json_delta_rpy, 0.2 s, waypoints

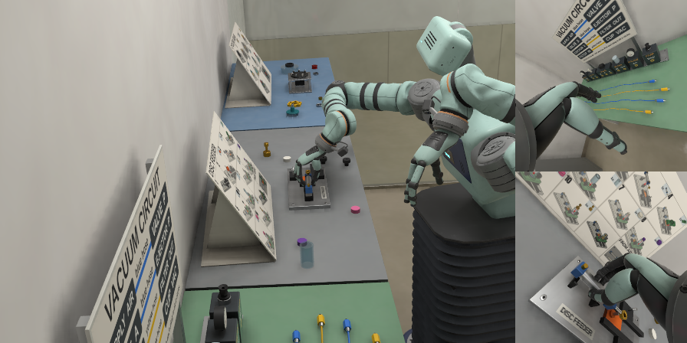R 498 -173 59, 1 -2 -100, 99 -16 1, 13, tips 13 26 104, 20 52 105, 6 52 105. L 400 465 339, 0 0 -100, -82 -57 0, 81, tips 13 10 103, 18 -89 104, 3 -90 105. Base. Camera 828 1509 922, -10 -90 -43, -99 14 -7

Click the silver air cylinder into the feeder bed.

{"right": {"position": {"x": 0.3, "y": -0.2, "z": -1.5}, "rotation": {"roll": -0.7, "pitch": -0.3, "yaw": 0.0}, "grip": 0.00, "thumb": {"thumb_x": 0.8, "thumb_y": 14.8, "thumb_z": -5.1}, "index": {"index_x": -1.0, "index_y": -7.0, "index_z": -2.4}, "middle": {"middle_x": -1.1, "middle_y": -7.6, "middle_z": -3.9}}, "left": {"position": {"x": 0.0, "y": 0.1, "z": 0.0}, "thumb": {"thumb_x": -0.1, "thumb_y": 0.0, "thumb_z": 0.0}}}
